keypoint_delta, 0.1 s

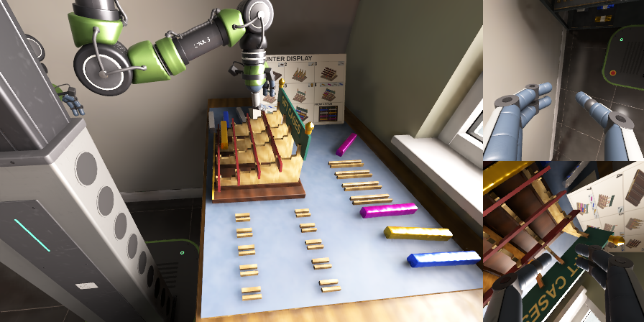R 77 289 651, 32 83 46, 33 -55 76, 36, tips 0 -27 145, 12 26 146, -12 26 147. L -591 388 707, 7 90 43, 11 42 -90, 36, tips 0 27 146, 12 -26 147, -12 -26 147. Base. Camera 523, 0 64 77, 100 -1 0

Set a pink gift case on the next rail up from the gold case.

R534472493501499501479502509t500500500i500500500m500499500 L500500500501502496500498504t500500500i500500500m500500500 B500500500
